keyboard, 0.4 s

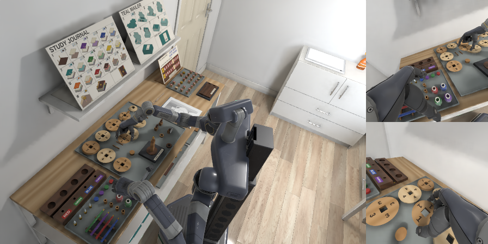R -168 1232 1036, -4 91 -41, -100 -2 5, 48, tips 15 4 124, 15 91 126, 6 45 63, -10 41 57, -22 41 52. L -84 1113 640, 13 94 32, 93 0 -38, 96, tips 15 12 123, 21 -106 124, 4 -106 125, -13 -107 122, -28 -104 102. Base. Camera 1321, 11 70 70, 99 -15 0

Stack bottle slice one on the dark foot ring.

R> d67 r68 s10 x15 ring 0 2 -1 little 0 1 -1
